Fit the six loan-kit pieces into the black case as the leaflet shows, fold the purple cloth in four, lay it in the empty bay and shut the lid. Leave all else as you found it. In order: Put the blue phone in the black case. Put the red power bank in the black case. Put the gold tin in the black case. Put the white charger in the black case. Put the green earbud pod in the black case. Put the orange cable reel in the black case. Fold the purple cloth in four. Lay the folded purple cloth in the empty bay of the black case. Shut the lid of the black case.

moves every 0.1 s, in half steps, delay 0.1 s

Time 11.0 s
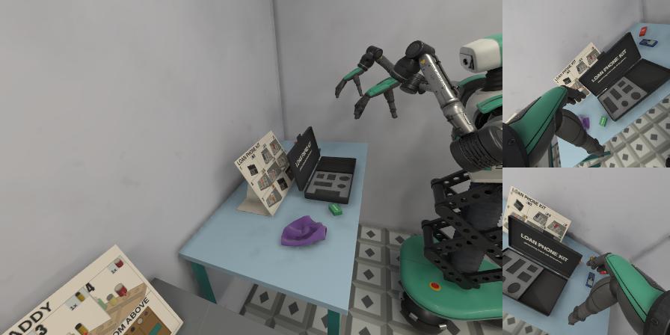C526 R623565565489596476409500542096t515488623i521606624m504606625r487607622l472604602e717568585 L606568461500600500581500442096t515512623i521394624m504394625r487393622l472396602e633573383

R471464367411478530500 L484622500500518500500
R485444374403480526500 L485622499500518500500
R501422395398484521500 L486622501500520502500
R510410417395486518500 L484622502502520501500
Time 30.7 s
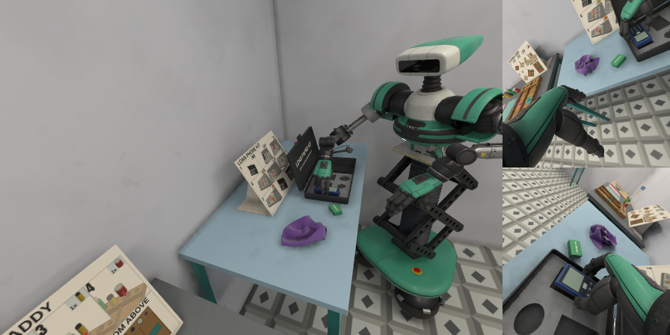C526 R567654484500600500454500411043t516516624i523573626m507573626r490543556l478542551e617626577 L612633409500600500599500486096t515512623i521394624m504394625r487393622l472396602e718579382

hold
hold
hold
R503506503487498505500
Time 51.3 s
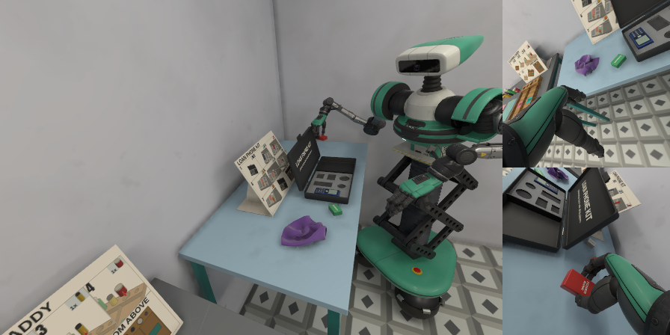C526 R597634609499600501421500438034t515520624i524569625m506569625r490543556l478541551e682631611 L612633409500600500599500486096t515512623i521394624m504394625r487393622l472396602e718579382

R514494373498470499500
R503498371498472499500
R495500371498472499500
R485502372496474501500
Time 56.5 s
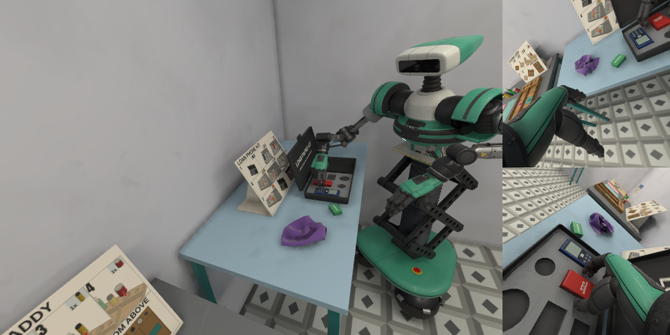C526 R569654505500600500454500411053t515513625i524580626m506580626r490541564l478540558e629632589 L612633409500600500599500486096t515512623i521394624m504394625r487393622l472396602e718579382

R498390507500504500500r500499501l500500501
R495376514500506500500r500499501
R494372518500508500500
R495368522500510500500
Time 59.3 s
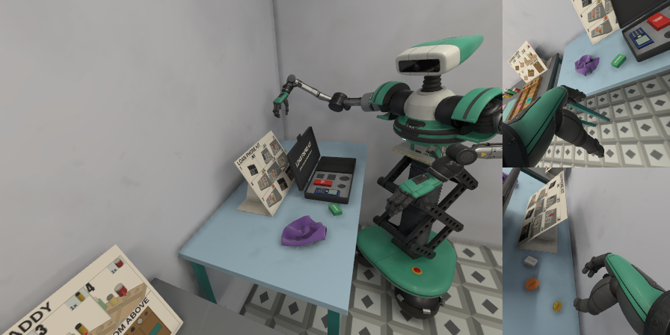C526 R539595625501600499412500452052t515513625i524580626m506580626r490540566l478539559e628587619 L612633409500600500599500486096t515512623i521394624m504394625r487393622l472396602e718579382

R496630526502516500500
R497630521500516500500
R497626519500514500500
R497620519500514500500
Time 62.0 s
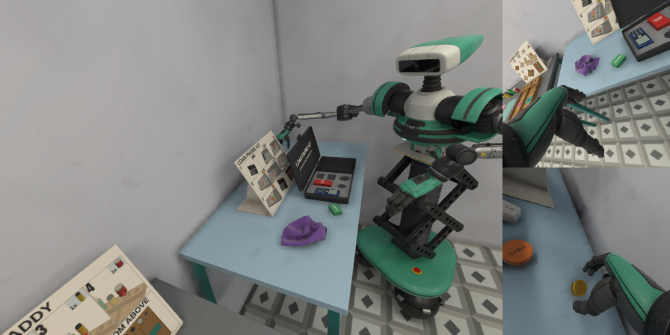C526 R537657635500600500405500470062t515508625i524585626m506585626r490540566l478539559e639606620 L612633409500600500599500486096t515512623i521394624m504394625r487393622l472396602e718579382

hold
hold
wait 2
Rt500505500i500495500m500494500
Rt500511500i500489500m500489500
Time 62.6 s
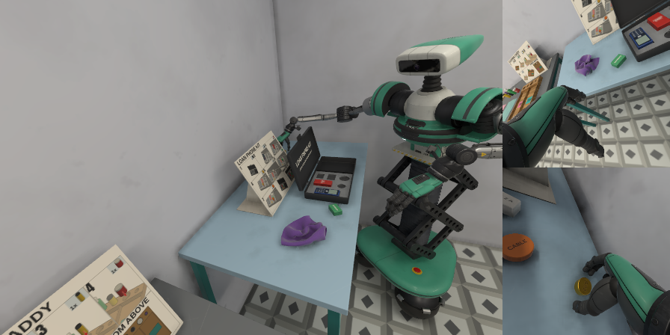C526 R537661635500600500405500470062t515508625i524585626m506585626r490540566l478539559e638607619 L612633409500600500599500486096t515512623i521394624m504394625r487393622l472396602e718579382

Rt500511500i500488500m500488500
Rt500510500i500488500m500487500
Rt500510500i500494500m500494500
Rt500509500i500494500m500494500
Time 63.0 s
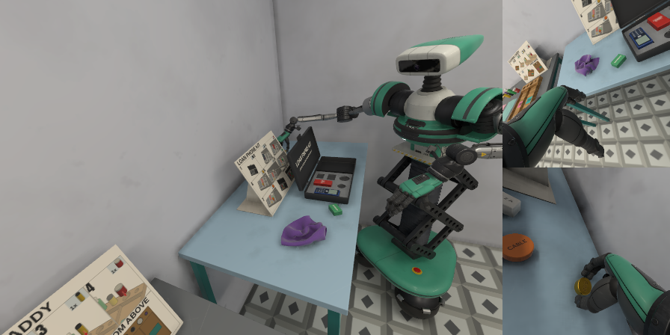C526 R537661635500600500405500470037t515520625i524572626m506572626r490540566l478539559e638607619 L612633409500600500599500486096t515512623i521394624m504394625r487393622l472396602e718579382

Rt500500499i500498499m500498499
R502498501t501513496i499492498m500490496r500500499l501500499
R502496501t502527491i498487496m499485494r500500497l501500497
R500490500t503532489i498485496m499484494
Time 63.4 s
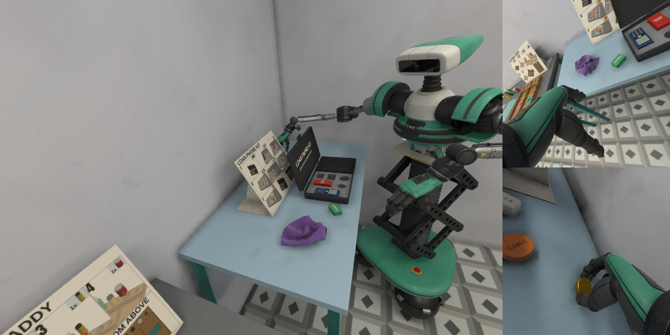C526 R537661635500600500405500470029t515523624i524567625m506568625r490540566l478539559e639607619 L612633409500600500599500486096t515512623i521394624m504394625r487393622l472396602e718579382

R500482500t503532488i498485495m499483493r500500497l501500497
R500472500t502531489r500500497
R500466500t502529490i497486496m500484494l500500498
R500462500t502526491i498488496m500486494r500500497l500500498
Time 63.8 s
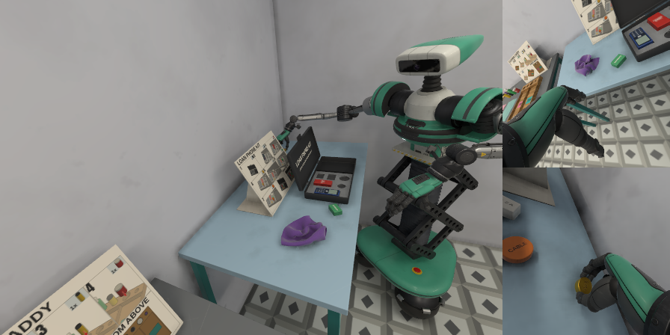C526 R537657635500600500405500470026t516525624i524566625m505567625r490540562l479540556e639606620 L612633409500600500599500486096t515512623i521394624m504394625r487393622l472396602e718579382

R500466500t502524493i498489497m501488496l500500498
R500474500t501521494i498490497m501489496r500501497l500501498
R500486500t501519495i498491498l500501498
R500492500t501517495i498492498m500490496
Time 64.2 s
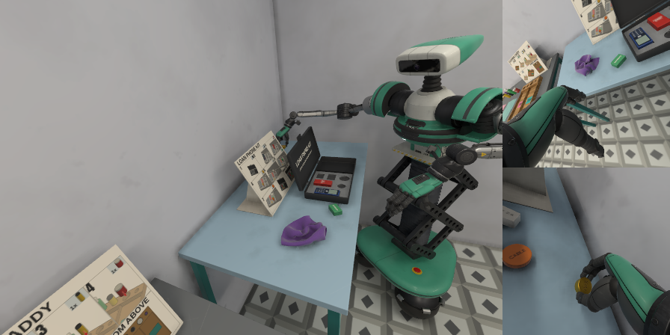C526 R537651635500600500405500470027t515525624i524566625m506567625r490540559l479540553e639603621 L613633409500600500599500486096t515512623i521394624m504394625r487393622l472396602e718579382

Ri499493498r500501499l500501499
Rt500516496m500490497l500501499
R500496500t501519495i499491498m500489496r499501499
R500482500t501522494m500488496r499501499
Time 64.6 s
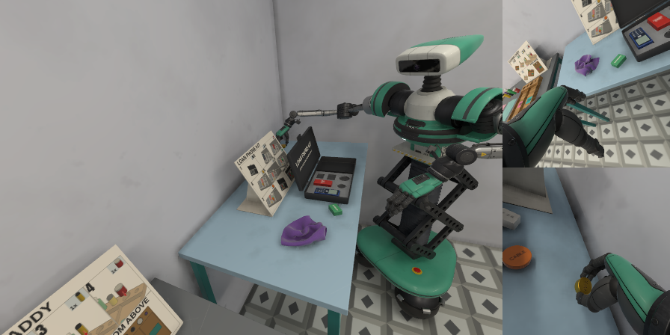C526 R537650635500600500405500470027t515524624i524566625m506567625r490541557l478541551e639603622 L612633409500600500599500486096t515512623i521394624m504394625r487393622l472396602e718579382

R500462500r499501499
R500428498500498500500i498491497r500501499e501466512
R502402493t501520494e499456515
R503380489500494500500t501519495m499488496r500501500e497452511
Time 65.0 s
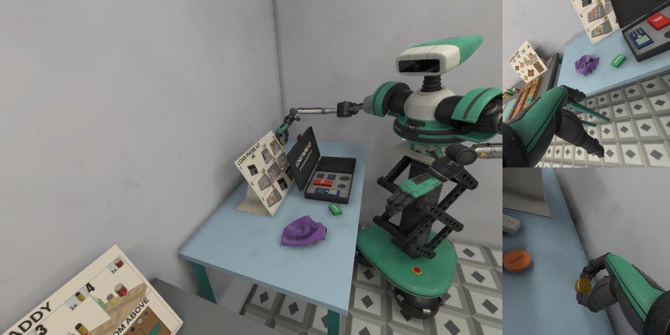C526 R537643634500600500405500470027t515525624i525566625m507568626r490542556l478542551e640600623 L612633409500600500599500486096t515512623i521394624m504394625r487393622l472396602e718579382

R506372482498490500500i498492498m499489496e491454506
R509368477498488500500
R509370471500488498500
R511372462500486498500
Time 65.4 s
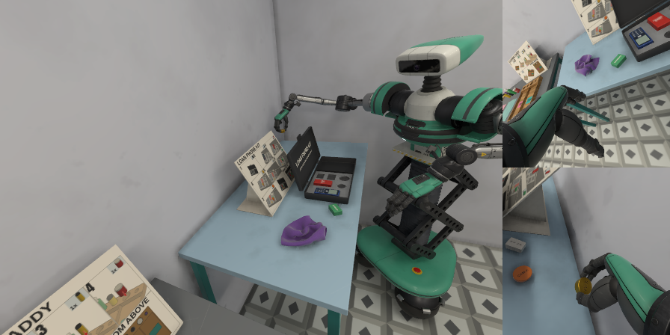C526 R538617631500600500407499464027t515525624i524566625m506567626r490543556l478542551e638590624 L613633409500600500599500486096t515512623i521394624m504394625r487393622l472396602e718579382

R517376451500484500500
R524390432500484500500
R530406414500484500500
R537430398500484500500
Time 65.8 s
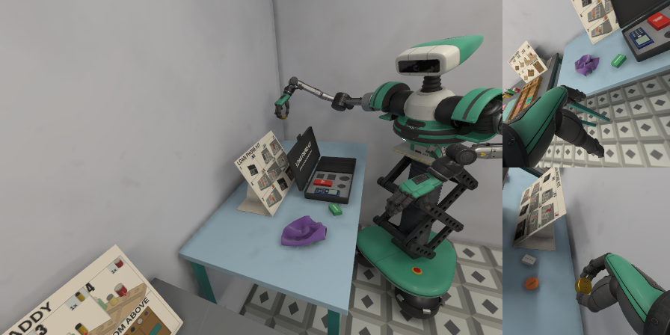C526 R542593621500600500411500455027t515525624i524566625m506567626r490543556l478542551e633587622 L612633409500600499599500486096t515512623i521394624m504394625r487393622l472396602e718579382

R540452387500484498500
R545472380498486499500
R546484375498486499500
R547494373498486500500
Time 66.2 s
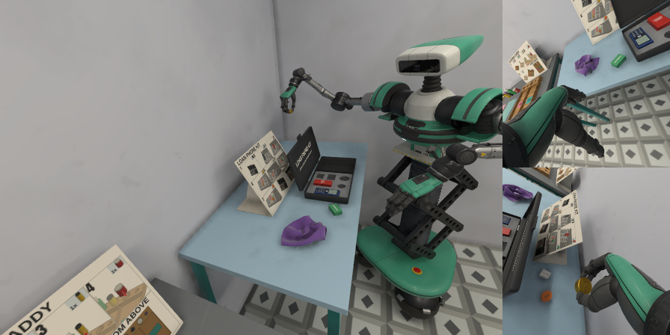C526 R550582599500600501416500446027t515525624i524566625m506567626r490543556l478542551e632586621 L612633409500600500599500486096t515512623i521394624m504394625r487393622l472396602e718579382

R547498371498486499500e495508495
R547500371498488499500e485510489
R545500374498488499500e472514480
R545502374498488499500e459522467
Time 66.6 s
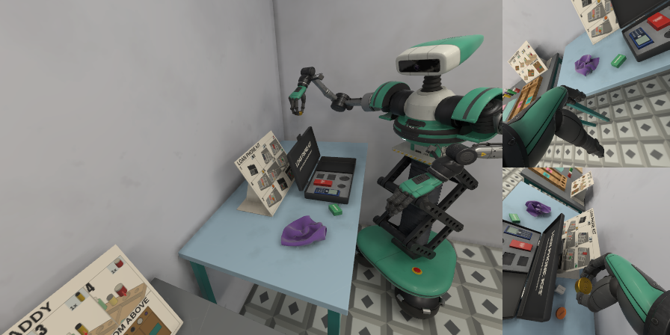C526 R560580574500600501421501438027t515525624i524566625m506567626r490543556l478542551e631588621 L612633409500600500599500486096t515512623i521394624m504394625r487393622l472396602e718579382

R545498374496488501500
R547500371498488500500
R547502373498486499500
R547504373498486499500
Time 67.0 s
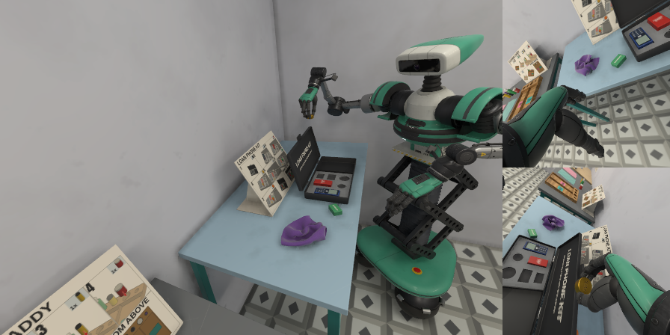C526 R569581549500600501427500432027t515525624i524566625m506567626r490543556l478542551e622592613 L612633409500600500599500486096t515512623i521394624m504394625r487393622l472396602e718579382

R546512375498486500500
R545528380498486500500
R544544386498486500500
R541568397500486500500
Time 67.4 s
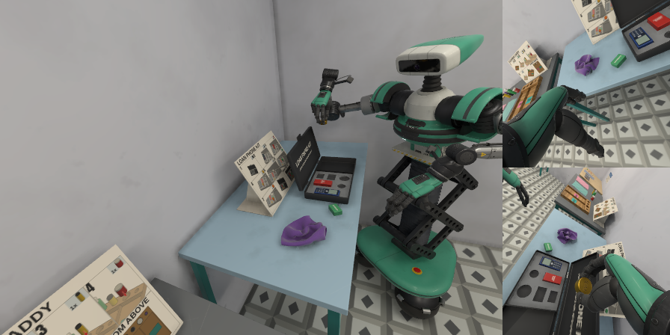C526 R578584523500600500434500425027t515525624i524566625m506567626r490543556l478542551e611594599 L612633409500600500599500486096t515512623i521394624m504394625r487393622l472396602e718579382

R534586413500484500500
R526606432498484499500
R520616448498486499500
R516626463498488500500
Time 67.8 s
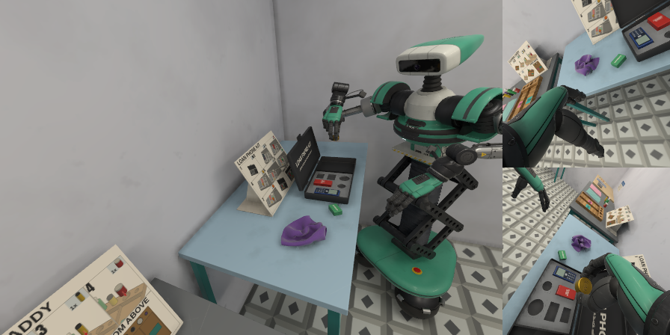C526 R585600505500600501442501419027t515525624i524566625m506567626r490543556l478542551e609602592 L612633408500600500599500486096t515512623i521394624m504394625r487393622l472396602e718579382

R512628472498488500500
R511630479498488500500
R510630481498488500500
R506624484500492500500
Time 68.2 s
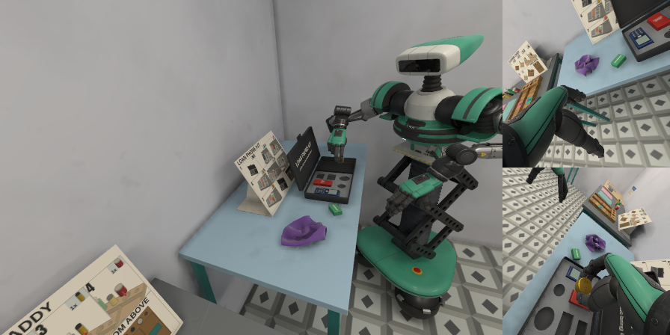C526 R588626498501600500449500414027t515525624i524566625m506567626r490543556l478542551e616613594 L612633409500600500599500486096t515512623i521394624m504394625r487393622l472396602e718579382

R503612489500494500500
R502586493
R500560500
R500528502
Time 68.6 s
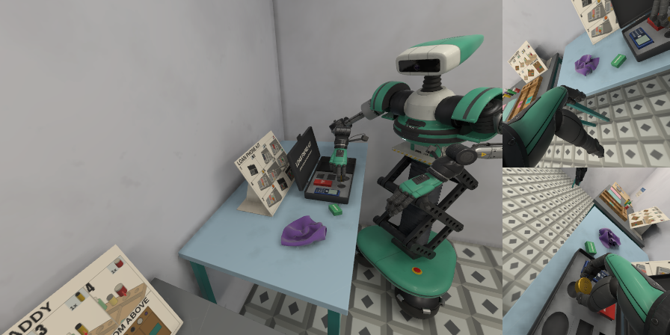C526 R589649495501600500453501411027t515525624i524566625m506567626r490543556l478542551e622621595 L612633409500600500599500486096t515512623i521394624m504394625r487393622l472396602e718579382

R500510502
hold
hold
hold
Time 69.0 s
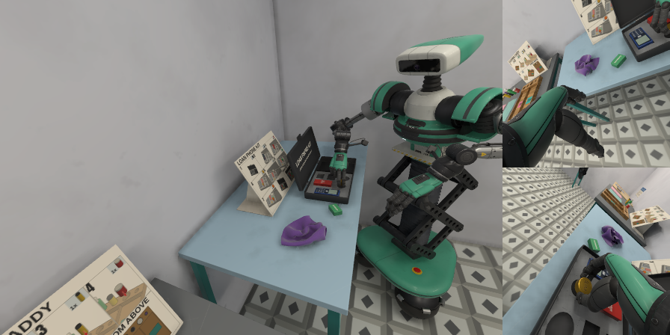C526 R589653495501600500453500412027t515525624i524566625m506567626r490543556l478542551e623622596 L612633409500600500599500486096t515512623i521394624m504394625r487393622l472396602e718579382

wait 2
R502506500500500502500
R504514499
R504518499
R500514500
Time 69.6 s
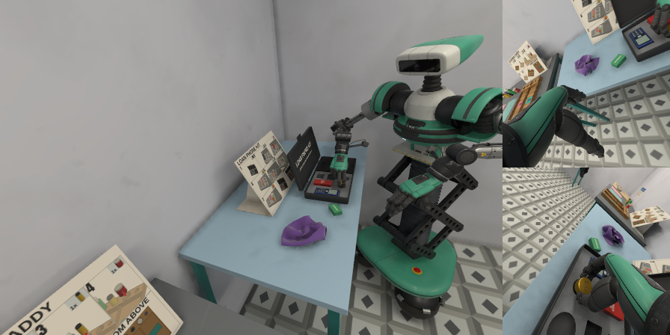C526 R589655495500600500453500412027t515525624i524566625m506567626r490543556l478542551e624622596 L612633409500600500599500486096t515512623i521394624m504394625r487393622l472396602e718579382

R500508502
hold
Rt501518495m500488495
R500500500
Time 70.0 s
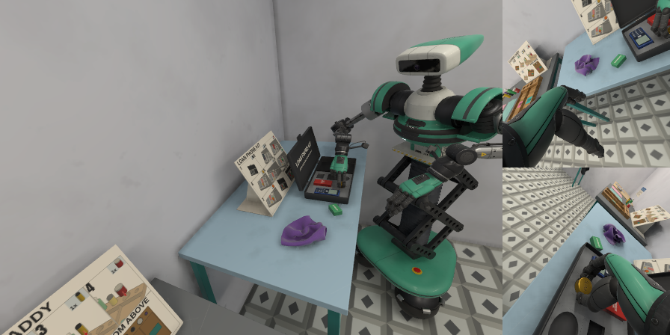C526 R590656495500600500453500412027t515525624i524566625m506567626r490543556l478542551e625623596 L612633409500600500599500486096t515512623i521394624m504394625r487393622l472396602e718579382

hold
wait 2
Rt500510498i499496499m500494498
Rt500501500i500500501m500499500
Rt500499500i500501500m500501500
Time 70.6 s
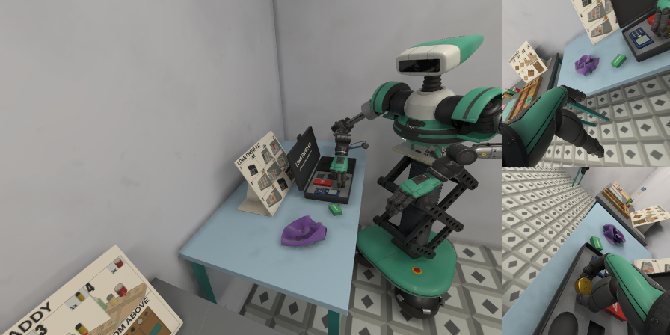C526 R589656495500600500453500412028t515524624i524566625m506567625r490543556l478542551e625623596 L612633409500600500599500486096t515512623i521394624m504394625r487393622l472396602e718579382

Rt500499500i500502500m500501500
Rt500498499i500502499m500502499
Rt500498500i500503500m500503500
Rt500492500i500509500m500509500r500498503l500499503
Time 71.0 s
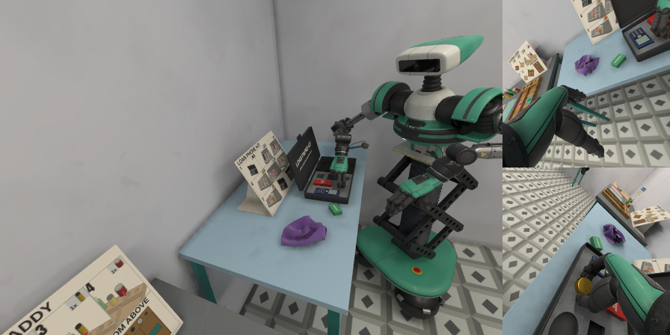C526 R589656495500600500453500412033t515521624i524568625m506570625r490543556l478542551e625623596 L612633409500600500599500486096t515512623i521394624m504394625r487393622l472396602e718579382

Rt500494500i500509500r500497504
Rt500496500r500498506l501498506
Rm501502500
Rl500500503
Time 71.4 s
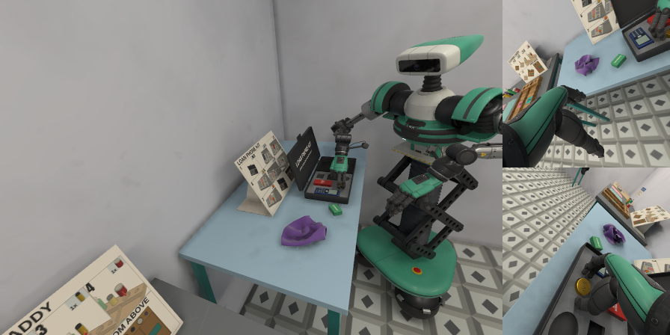C526 R589656495500600500453500412048t515515624i524578625m506578626r490540561l478540556e625623596 L612633409500600500599500486096t515512623i521394624m504394625r487393622l472396602e718579382

Rr500500502l500500502
R500490500r500500502l500500502
R500472500r500500502
R496446507501500504500r500500502
R486422520504498507500e478466510
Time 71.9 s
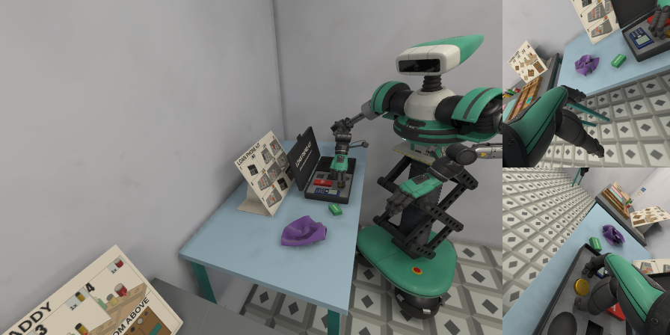C526 R590654495500600500453500412048t515515624i524578625m507578626r490540565l478539559e624622596 L612633409500600500599500486096t515512623i521394624m504394625r487393622l472396602e718579382

R475404539504494509500
R462398557504488507500
R457398568504482507500
R455400575504480507500
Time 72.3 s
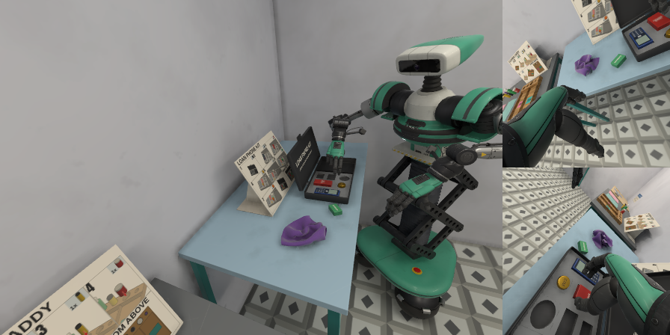C526 R585636502494600502457499410048t515515624i524578625m507578626r490540566l478539559e620614600 L612633408500600500599500486096t515512623i521394624m504394625r487393622l472396602e718579382

R456402579503478505500
R456404581503480505500
R457406585503480505500
R458408589503480505500
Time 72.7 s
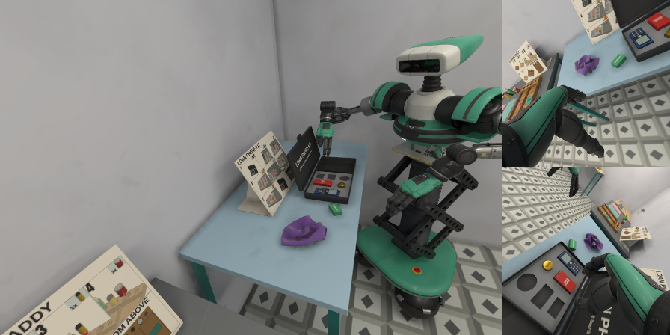C526 R576616518489599503471499404048t515515624i524578625m507578626r490540566l478539559e621603608 L612633409500600500599500486096t515512623i521394624m504394625r487393622l472396602e718579382

R457414593504480507500
R452424596502478508500
R444436600502478508500
R435450605501476506500
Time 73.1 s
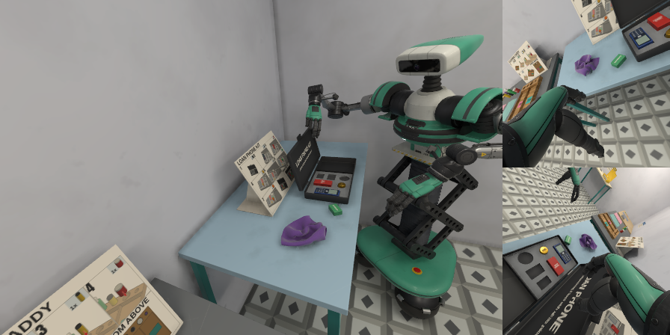C526 R567598536483598502485500401048t515515624i524578625m507578626r490540566l478539559e622595612 L613633409500600500599500486096t515512623i521394624m504394625r487393622l472396602e718579382

R430470608502474508500
R425494607502470508500
R428524600502468508500
R432558591502468508500
